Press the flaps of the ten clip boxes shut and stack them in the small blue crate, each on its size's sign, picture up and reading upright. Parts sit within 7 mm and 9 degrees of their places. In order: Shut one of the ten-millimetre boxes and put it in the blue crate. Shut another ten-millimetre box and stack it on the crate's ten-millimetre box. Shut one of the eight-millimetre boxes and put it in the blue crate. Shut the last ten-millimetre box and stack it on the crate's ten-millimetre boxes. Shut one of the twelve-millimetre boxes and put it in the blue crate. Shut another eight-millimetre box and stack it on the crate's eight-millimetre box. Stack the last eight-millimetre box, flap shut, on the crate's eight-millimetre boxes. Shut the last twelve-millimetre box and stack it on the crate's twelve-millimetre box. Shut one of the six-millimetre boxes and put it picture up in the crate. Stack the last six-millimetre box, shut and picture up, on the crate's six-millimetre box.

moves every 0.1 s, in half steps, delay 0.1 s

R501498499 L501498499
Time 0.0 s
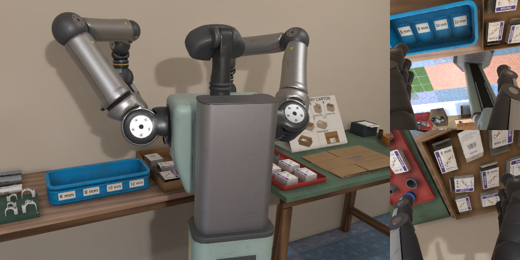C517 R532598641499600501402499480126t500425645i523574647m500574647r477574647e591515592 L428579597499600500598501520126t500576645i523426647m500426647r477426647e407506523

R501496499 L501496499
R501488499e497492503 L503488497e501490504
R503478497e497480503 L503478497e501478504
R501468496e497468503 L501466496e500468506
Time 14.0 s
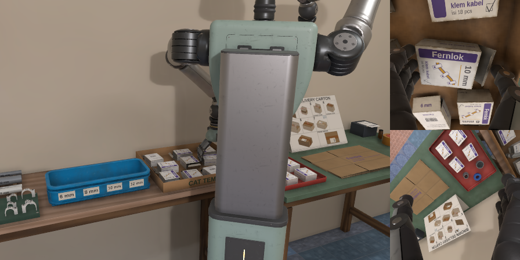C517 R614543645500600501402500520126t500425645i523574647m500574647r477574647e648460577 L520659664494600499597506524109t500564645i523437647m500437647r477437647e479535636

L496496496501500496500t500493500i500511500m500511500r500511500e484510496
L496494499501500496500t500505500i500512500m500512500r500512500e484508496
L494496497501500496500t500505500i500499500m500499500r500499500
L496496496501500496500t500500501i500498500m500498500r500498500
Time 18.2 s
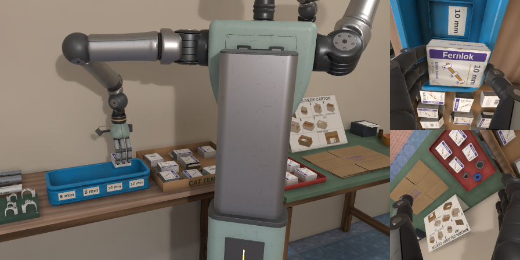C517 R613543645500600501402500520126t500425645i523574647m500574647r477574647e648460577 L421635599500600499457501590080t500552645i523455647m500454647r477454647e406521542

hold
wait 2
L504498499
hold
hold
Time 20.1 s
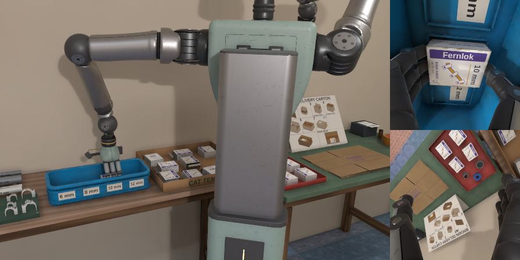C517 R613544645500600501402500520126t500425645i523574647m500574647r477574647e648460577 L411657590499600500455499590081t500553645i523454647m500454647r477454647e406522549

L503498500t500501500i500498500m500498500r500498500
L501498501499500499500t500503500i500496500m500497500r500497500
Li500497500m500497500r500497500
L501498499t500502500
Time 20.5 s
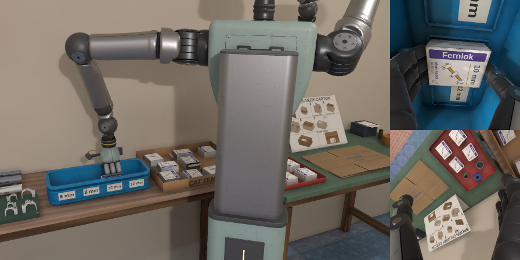C517 R613543645500600501402500520126t500425645i523574647m500574647r477574647e648460577 L411657590499600500455500589085t500555645i523452647m500452647r477452647e406521551

Lt500499500i500498500m500498500r500498500
Lt500498500m500498500r500498500
hold
Lt500498500
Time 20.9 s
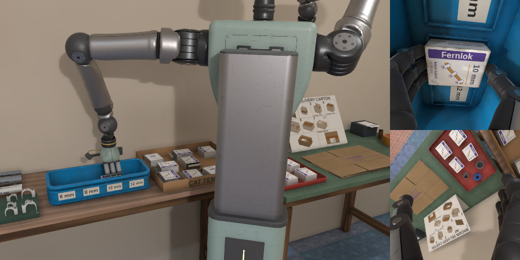C517 R613543645500600501402500520126t500425645i523574647m500574647r477574647e648460577 L411657590499600500455500589088t500555645i523450647m500450647r477450647e406521551

hold
hold
L500496497
hold
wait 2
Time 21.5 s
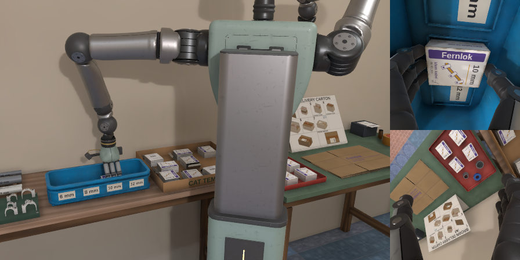C517 R613543645500600501402500520126t500425645i523574647m500574647r477574647e648460577 L411657590499600500455500589087t500554645i523449647m500449647r477449647e406521551

L501478499e499486496
Re497498503 L500452500e500472480
L503422503
L509404508501498501500t500501500i500497500m500498500r500498500
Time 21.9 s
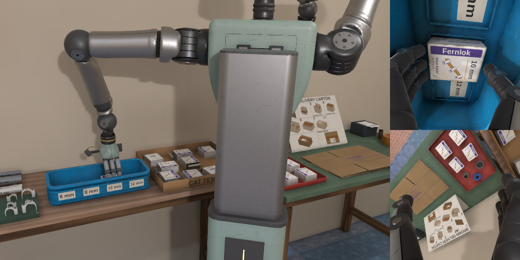C517 R613543645500600501402500520126t500425645i523574647m500574647r477574647e648459577 L411652590499600500455500589087t500554645i523449647m500449647r477449647e406518548

L533422538500486500500t500505500i500494500m500494500r500494500
L562458571499474499500t500508500i500491500m500491500r500491500
L577484593496464499500t500511500i500489500m500489500r500489500
L578498598496456499500t500511500i500490500m500490500r500490500
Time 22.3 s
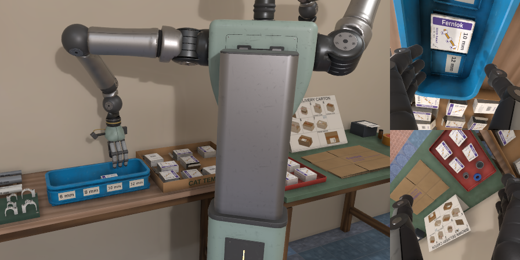C517 R614543644500600501402500521126t500425645i523574647m500574647r477574647e648460577 L418636599499600500446500584095t500557645i523444647m500444647r477444647e406515546

L581502598497450497500t500509499
L581500592499446499500
L582498593499440499500t500502500
L581500592497438497500t500501500
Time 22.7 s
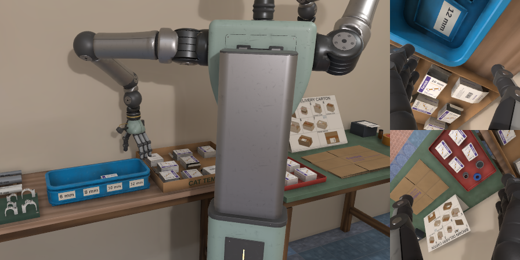C517 R613544646500600500402500520126t500425645i523574647m500574647r477574647e648460577 L434637621501600498420502559115t500567645i523434647m500435647r477434647e408521570

L579502591499440496500
L579502593499442496500e547516598
L581502595499440496500e555514598
L579498596500442497500e561514592
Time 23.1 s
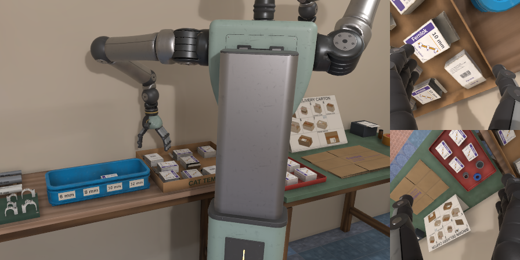C517 R613543645500600501402500520126t500425645i523574647m500574647r477574647e648460577 L452638643504600498402505517116t500568645i523434647m500434647r477434647e416526592

L579500591500448497500e567516587
L581502592500452497500
L578508589501458499500
L568518577501468499500
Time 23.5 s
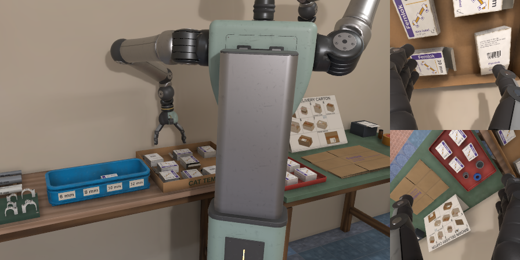C517 R613543645500600501402500520126t500425645i523574647m500574647r477574647e648460577 L469638665507600500403507477116t500568645i523434647m500434647r477434647e430529611

L543528550501482499500
L520534522
L506520506
hold
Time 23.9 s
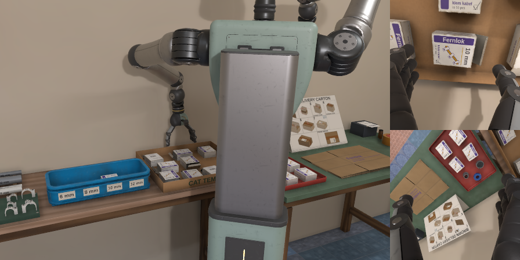C517 R614544645500600501402500520126t500425645i523574647m500574647r477574647e648460577 L479644678507600501408507462116t500568645i523434647m500434647r477434647e443535621

hold
L501498496
hold
hold
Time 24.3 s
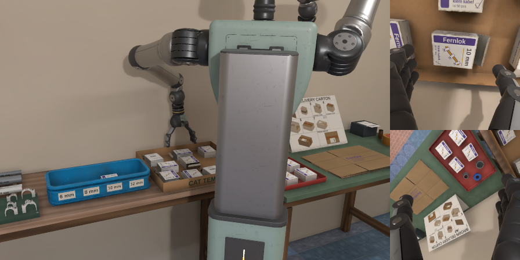C517 R613543645500600501402500520126t500425645i523574647m500574647r477574647e648459577 L479645678507600502408507462116t500568645i523434647m500434647r477434647e443536621

L497514492501498501500
L497532486503496503500
L498542487
L500546492
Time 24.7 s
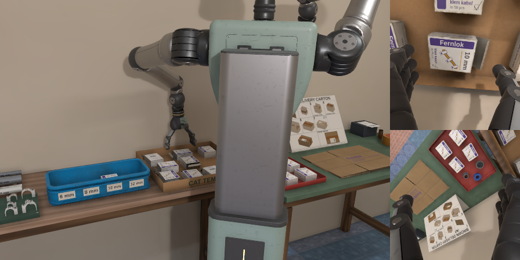C517 R613543645500600501402500520126t500425645i523574647m500574647r477574647e648460577 L479649676506600503408507461116t500568645i523434647m500434647r477434647e443538620

L503542497
L503536497t500498500m500501500r500501500
L503520497t500494500i500504500m500504500r500504500
L504504499t500491500i500507500m500507500r500507500
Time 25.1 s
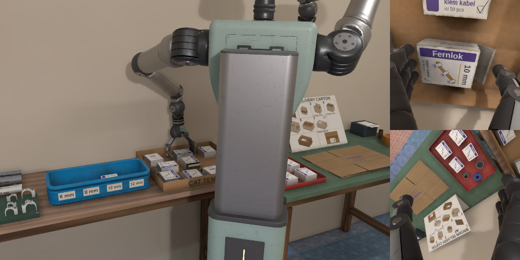C517 R613543645500600501402500520126t500425645i523574647m500574647r477574647e648460577 L478659676506600503408506461116t500568645i523434647m500434647r477434647e446543621

L504496499500500503500t500489500i500510500m500510500r500510500
L504494499499500504500t500491500i500510500m500510500r500510500e519494515
L506494500499500504500t500505500i500511500m500511500r500511500e519496512
L506492503499500504500i500511500m500511500r500511500e519500512
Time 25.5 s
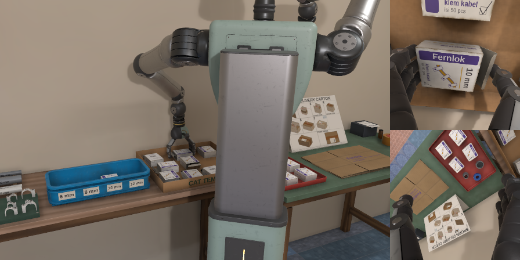C517 R613543645500600501402500520126t500425645i523574647m500574647r477574647e648460577 L479660676504600502408505461097t500558645i523443647m500444647r477443647e448543622

L506494500497500506500t500506500i500503500m500503500r500503500
L506494500499500507500t500495501i500497500m500498500r500498500
L506494500t500490501i500497500m500498500r500498500
L507496498500500503500t500484501i500504500m500504500r500504500
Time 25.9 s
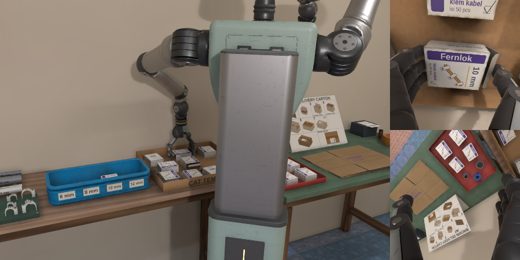C517 R613543645500600501402500520126t500425645i523574647m500574647r477574647e648460577 L480659677500600501408501461096t500564645i523450647m500450647r477450647e451542624

L507496498499500501500t500488500
L508498500t500490500i500506500m500506500r500506500
Lt500493500i500505500m500505500r500505500
Lt500493500i500505500m500505500r500505500
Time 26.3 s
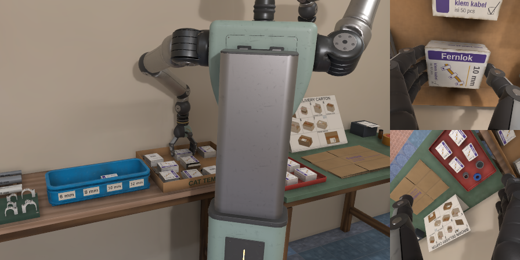C517 R613543645500600501402500520126t500425645i523574647m500574647r477574647e648460577 L481658677499600500408499461081t500552646i523453647m500453647r477453647e453542625

Li500505500m500506500r500505500
Lt500491499i500506499r500506499
L500494497m500506499
L500478497t500492500
L500456497t500492500i500504500m500505500r500504500
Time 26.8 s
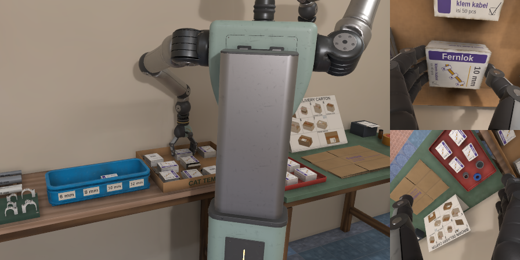C517 R613543645500600501402500520126t500425645i523574647m500574647r477574647e648460577 L481658677499600500408499461080t500552645i523455646m500455647r477455646e453542625

L497426494500508500500t500492500m500504500
L491404489501518501500
L471406464501532501500t500493500
L449428432500546500500
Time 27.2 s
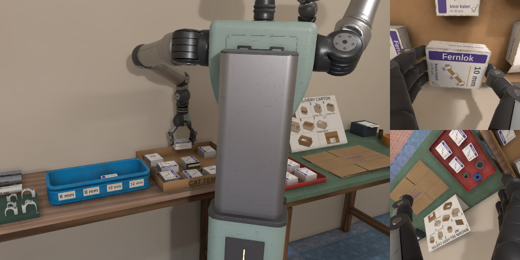C517 R614543645500600501402500520126t500425645i523574647m500574647r477574647e648460577 L480641675499600501405500470080t500552645i523454646m500454647r477454646e446535623

L433462411500552500500m500504500e420466436
L425486402500554500500e424474429
L425500399500554500500
L423502398501558501500
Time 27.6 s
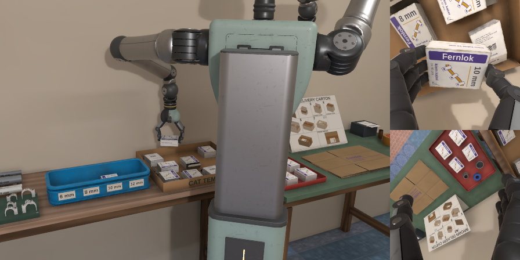C517 R613543645500600501402500520126t500425645i523574647m500574647r477574647e648459577 L465634656500600501400500509080t500552645i523454646m500455647r477454646e428526609

L426500401501558501500
L426500398499558501500
L426500398499556501500
L425500399500556500500
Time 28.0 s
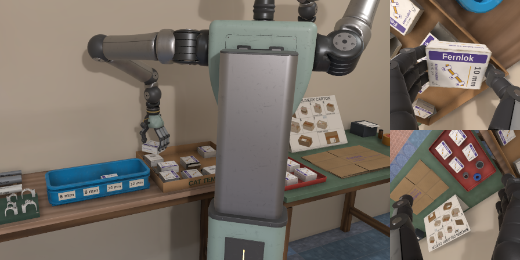C517 R613543645500600501402500520126t500425645i523574647m500574647r477574647e648460577 L449635633500600501414499551080t500552645i523454646m500455647r477454646e413524586

L425500399501554501500
L428500402501548501500
L428500402500544500500e487482387
L430500408500538500500e495484393
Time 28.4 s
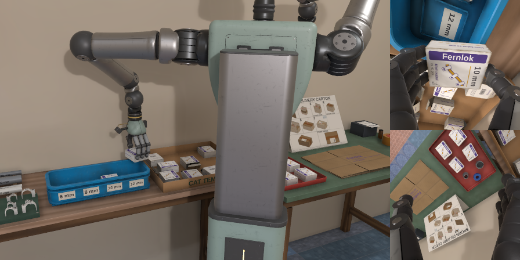C517 R613543645500600501402500520126t500425645i523574647m500574647r477574647e648460577 L432635611500600501439499580080t500552645i523454646m500455647r477454646e406520561

L445498427500528500500
L462498450500516500500
L480500469499508501500
L490500485500504503500
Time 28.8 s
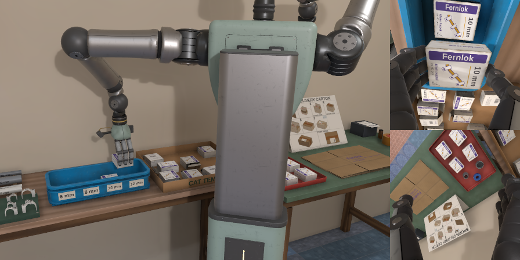C517 R613543645500600501402500520126t500425645i523574647m500574647r477574647e648460577 L422636596501600501455500589080t500552645i523454646m500455647r477454646e406517542

L496498493501502501500
hold
hold
L503498497
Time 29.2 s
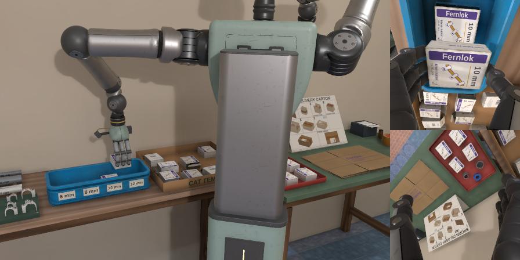C517 R613543645500600501402500520126t500425645i523574647m500574647r477574647e648460577 L421636595500600501456499590080t500552645i523454646m500455647r477454646e406516540

hold
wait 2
L503498500
hold
L503498497
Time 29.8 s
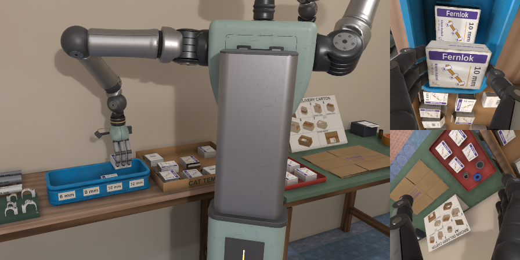C517 R613543645500600501402500520126t500425645i523574647m500574647r477574647e648460577 L421636595500600501456499590080t500552645i523454646m500455647r477454646e406516540

hold
hold
L487500490
L470506482497502500500
L454520475e500502497
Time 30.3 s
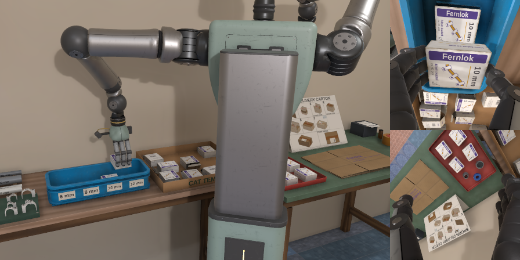C517 R613543645500600501402500520126t500425645i523574647m500574647r477574647e648460577 L420636595500600501456499590080t500552645i523454647m500455647r477454646e407516540

L450534474499500501500e500508497
L467544482499500501500
L490550490t500494500i500503500m500503500r500503500
L501538499t500498500i500501500m500501500r500501500
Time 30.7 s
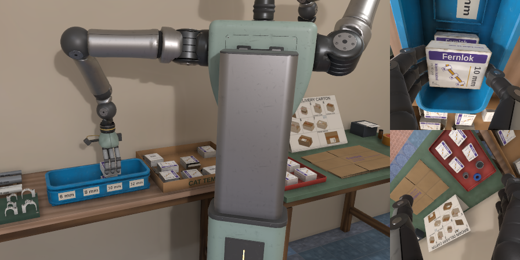C517 R613543645500600501402500520126t500425645i523574647m500574647r477574647e648460577 L411643590500600499457501590080t500552645i523454647m500455647r477454646e406517541

L501522499t500501500i500499500m500499500r500499500
L503508497
Lt500501500i500499500m500499500r500499500
Lt500501500i500498500m500498500r500498500
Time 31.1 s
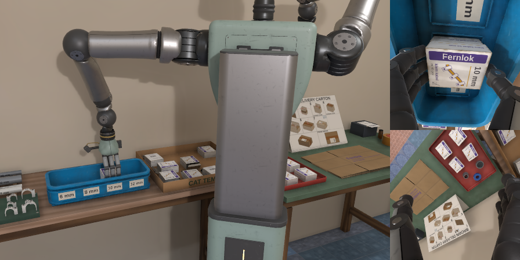C517 R613543645500600501402500520126t500425645i523574647m500574647r477574647e648460577 L411650590499600499457501590083t500554645i523454646m500454647r477454646e406518546

Lt500503500i500496500m500496500r500496500
Lt500504500
Lt500502500i500496500m500496500r500496500
L501494499t500499500i500498500
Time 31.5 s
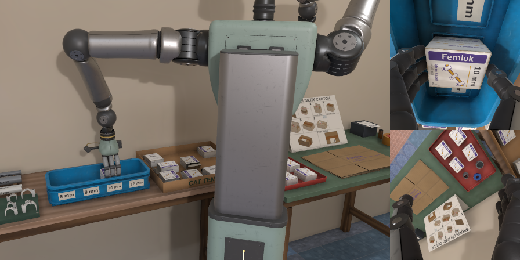C517 R613543645500600501402500520126t500425645i523574647m500574647r477574647e648460577 L411650590499600499457501590087t500556645i523451647m500451647r477451647e406518546

L500478500t500497500
L501458501
L520438511t500498500e504492470
L540432525t500501500i500498500m500498500r500498500
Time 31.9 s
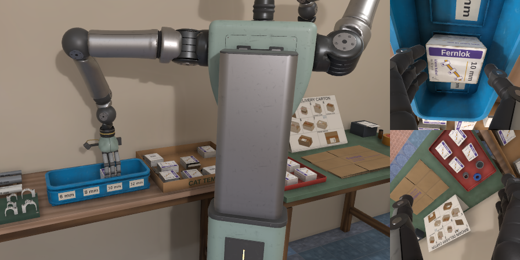C517 R613543645500600501402500520126t500425645i523574647m500574647r477574647e648460577 L411645591500600499457501590088t500555645i523449647m500449647r477449647e406517543

L569454544t500504500i500494500m500495500r500495500
L592486561500502500500t500507500i500491500m500492500r500492500
L603500572t500509500i500490500m500490500r500490500
L603502569m500493500r500493500
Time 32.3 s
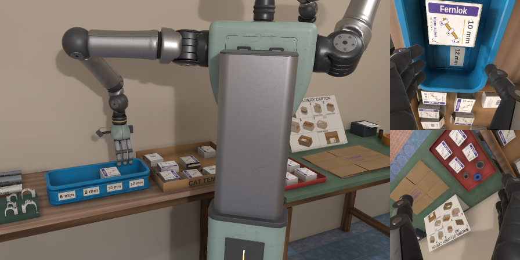C517 R614543645500600501402500521126t500425645i523574647m500574647r477574647e647460577 L424636600500600499457500590095t500557645i523444647m500444647r477444647e406518547

L603500566t500505500
L603500566501502501500
L604500565
L602500565501502499500e540514620
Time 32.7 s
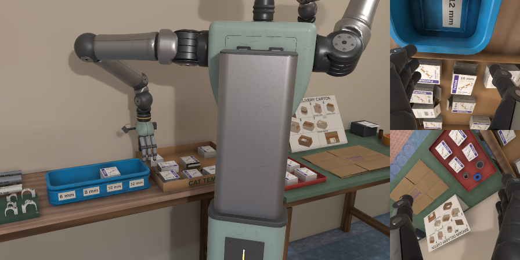C517 R613543645500600501402500520126t500425645i523574647m500574647r477574647e648460577 L446637617499600500458500591108t500564645i523438647m500438647r477438647e408523571

L600502566501502499500
L599502568
L602502565500502500500
L602502565
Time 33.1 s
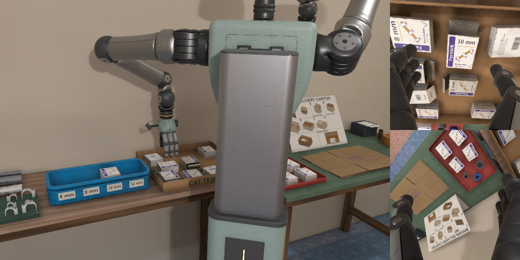C517 R613543645500600501402500520126t500425645i523574647m500574647r477574647e648460577 L468638632499600500459499591109t500565645i523438647m500438647r477438647e419526597

L593512559
L584522554
L556530534
L527532515
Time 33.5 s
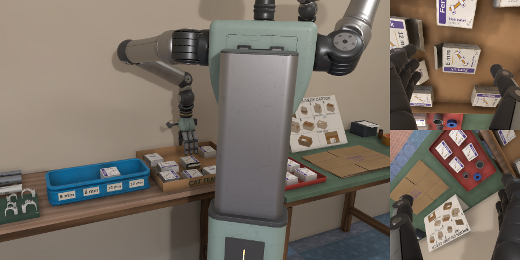C517 R613543645500600501402500520126t500425645i523574647m500574647r477574647e648460577 L488641647499600500460499591109t500565645i523438647m500438647r477438647e436531616

L507522501
hold
hold
hold
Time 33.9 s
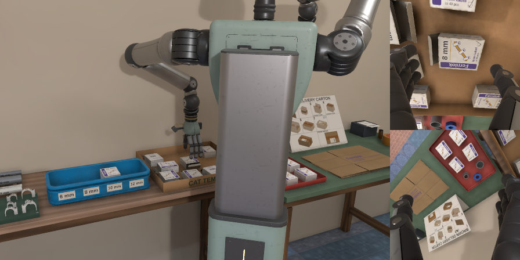C517 R613543645500600501402500520126t500425645i523574647m500574647r477574647e648459577 L492646649499600501460499591109t500565645i523438647m500438647r477438647e440533619

hold
hold
L501516499501500501500
L503534497504500501500e516512510
